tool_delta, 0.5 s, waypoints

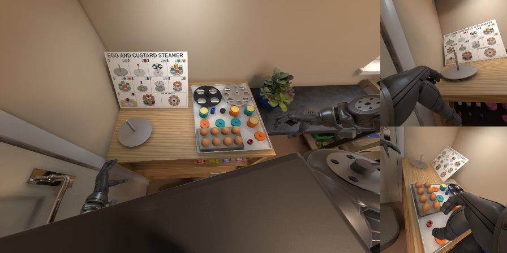R 364 437 229, -20 96 -19, -70 0 72, 40, tips 13 13 105, 20 65 105, 5 66 105, -8 34 56, -18 33 50. L -307 577 106, 28 78 55, 51 37 -78, 81, tips 13 10 103, 18 -89 104, 3 -90 105, -11 -90 102, -24 -88 86. Base. Head -15 60. Camera 631, 0 87 50, 100 0 0

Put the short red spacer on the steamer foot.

R501497500500500500499t500500500i500500500m500500500r500500500l501500500 L501502498500500500500 B526506538
